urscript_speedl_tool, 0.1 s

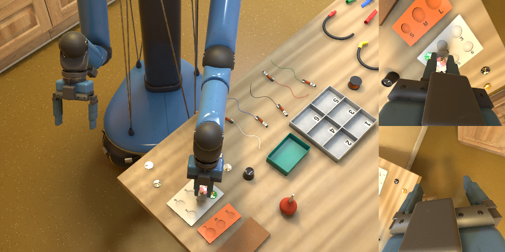R -305 1218 779, -3 77 -64, -97 12 19, 94. L 62 1314 612, -3 97 -23, -99 0 13, 25. Camera 2156, 1 85 53, 100 -2 0

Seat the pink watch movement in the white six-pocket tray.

speedl(in_tool([0.000, 0.000, 0.000, 0.00, 0.00, 0.00]), a=5) # right
rq_move(0) # right
speedl(in_tool([0.080, -0.004, 0.053, 0.01, -0.05, -0.01]), a=5) # left
rq_move(201) # left
